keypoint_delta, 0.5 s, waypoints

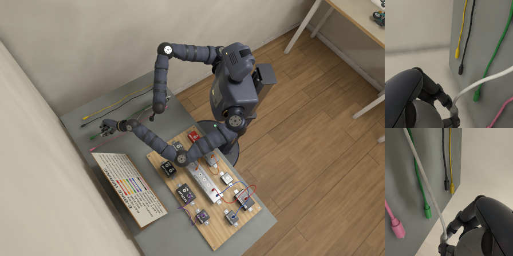R 9 1378 878, 62 63 47, -67 10 74, 0, tips 14 37 124, 16 59 125, 7 44 67, -10 40 60, -21 38 55. L -338 1356 598, -63 64 -44, 58 1 -81, 0, tips 15 -36 124, 17 -57 126, 6 -45 62, -10 -43 56, -20 -38 54. Base. Camera 1448, 11 89 44, 99 -12 0

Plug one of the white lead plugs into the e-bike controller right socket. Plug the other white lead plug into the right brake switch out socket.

R558365475452556451446561443t504526489i506472487m500500500r500500500l500501500 L625359479568563543570565544t504474489i504527487m500501501r499500500l501500500 B500500500
